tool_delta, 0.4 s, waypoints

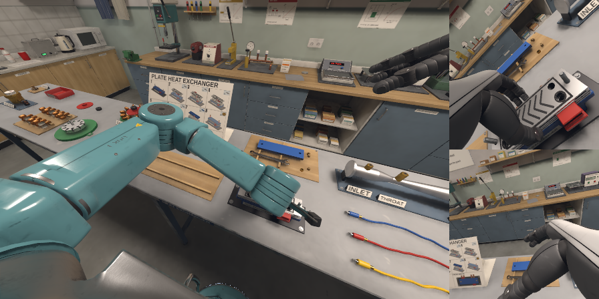R 235 78 237, -67 61 42, 59 9 81, 96, tips 15 -12 123, 21 106 124, 4 106 125. L 142 432 237, 0 100 1, -37 1 -93, 52, tips 15 -13 124, 22 -80 125, 4 -81 125. Base. Head 22 44. Camera 498, 0 69 72, 100 0 0

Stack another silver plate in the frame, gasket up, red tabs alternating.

L500500500500500500507t500504500i500497500m500497500 B500500500
